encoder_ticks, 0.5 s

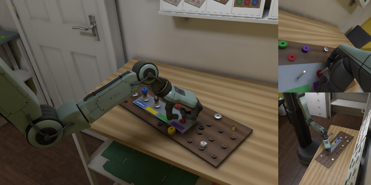R joints 8 10 95 -17 -72 27, 633 -115 846, 0 0 -100, 82 -57 0, 20, tips 22 29 128, 23 84 130, 8 52 90, -13 48 80. Torso joints 706. Base. Camera 142 -632 1473, 43 70 -57, 80 -58 -12
2137,2158,3129,1858,1233,2359,20,22,29,128,23,84,130,8,52,90,-13,48,80,706,0,0,2048

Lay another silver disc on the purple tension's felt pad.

2158,2235,3101,1877,1194,2320,21,22,28,128,22,84,130,8,52,90,-13,48,79,706,0,0,2048
